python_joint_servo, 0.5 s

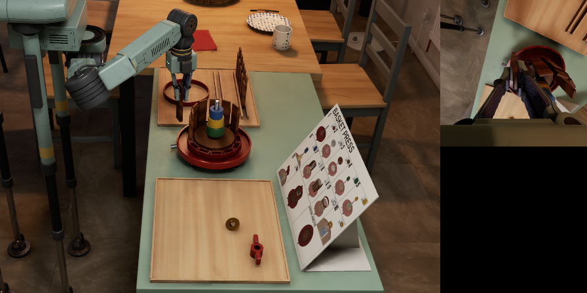R joints 85 105 -61 129 -60 101 -62, 530 -85 194, 1 0 -100, 92 39 1, 11. Torso joints 583. Base. Camera 525 -1712 1187, 7 80 -59, 100 -4 7
arm.servo_j([1.489, 1.839, -1.067, 2.259, -1.043, 1.755, -1.082])
arm.gripper.move(0.011)
torso.move(0.583)
base.move(0.000, 0.000, 0.000)

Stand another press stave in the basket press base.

arm.servo_j([1.678, 1.871, -1.163, 2.117, -1.097, 1.741, -1.579])
arm.gripper.move(0.000)
